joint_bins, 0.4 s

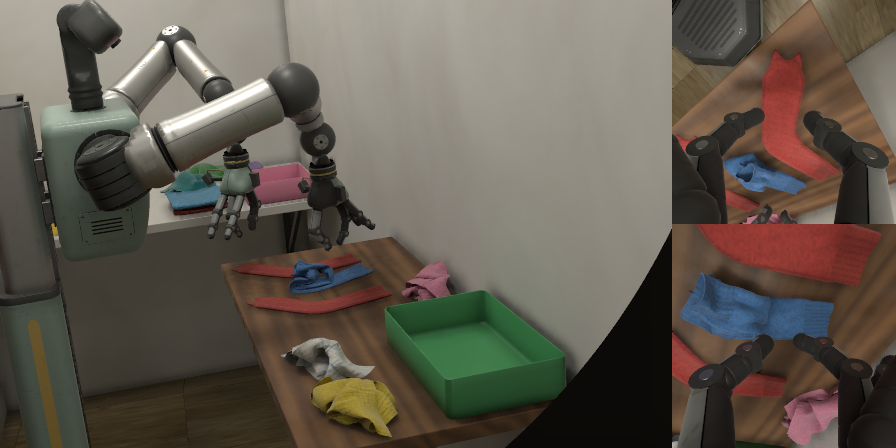R joints 109 5 -110 89 -71 16 150, 531 25 88, 6 1 -100, 91 42 6, 17, tips 0 -19 144, 23 100 131, 0 16 145, -23 98 134. L joints 128 42 -122 140 -66 14 46, 367 190 108, 0 -1 -100, 72 69 0, 36, tips 0 28 145, 23 -102 129, 0 -26 147, -23 -103 129. Torso joints 648. Base. Camera -3 -1859 686, 27 92 -27, 95 -30 -9

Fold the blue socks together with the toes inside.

114 109 116 75 128 142 109 44 128 128 127 128 128 129 128 128 128 128 129 128 128 128 128 128 128 128 128 72 128 128 128 128 128 128 128 128 128 128 128 128 128 128 128 128
